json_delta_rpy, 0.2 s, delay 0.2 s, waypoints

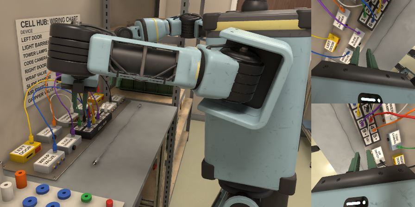R 544 -150 180, 5 20 -98, 100 1 6, 20. L 506 139 181, 17 -14 -98, -87 -48 -9, 20. Base. Camera -64 846 546, 35 -86 -36, -91 -40 6

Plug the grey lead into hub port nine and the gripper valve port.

{"right": {"position": {"x": -6.2, "y": -30.9, "z": -5.3}, "rotation": {"roll": -12.9, "pitch": -0.8, "yaw": 1.9}}, "left": {"position": {"x": -16.0, "y": -4.0, "z": -5.3}, "rotation": {"roll": 11.6, "pitch": 5.9, "yaw": -2.4}}, "base": {"forward": -0.2, "left": -0.3, "turn_left": 0.0}}
